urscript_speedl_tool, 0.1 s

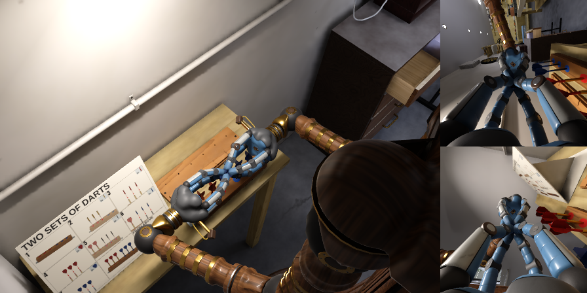R 73 1201 692, -72 0 -70, 42 81 -42, 4, tips 0 -12 178, 12 0 178, 0 12 179, -12 0 179. L 43 1201 663, 71 0 70, 42 80 -42, 8, tips 0 14 179, 14 0 179, 0 -14 180, -14 0 179. Base. Camera 1431, 3 84 54, 100 -3 0

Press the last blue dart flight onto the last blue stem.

speedl(in_tool([0.000, 0.000, 0.000, 0.00, 0.00, 0.00]), a=5) # right
rq_move(255) # right
set_thumb([0.000, 0.000, 0.000]) # right
set_index([0.000, 0.000, 0.000]) # right
set_middle([0.000, 0.000, 0.000]) # right
set_ring([0.000, 0.000, 0.000]) # right
speedl(in_tool([0.000, 0.000, 0.000, 0.00, 0.00, 0.00]), a=5) # left
rq_move(238) # left
set_thumb([0.000, 0.011, -0.005]) # left
set_index([0.011, -0.001, -0.005]) # left
set_middle([0.000, -0.016, -0.004]) # left
set_ring([-0.015, -0.001, -0.004]) # left
set_base([0.000, 0.000, 0.00])
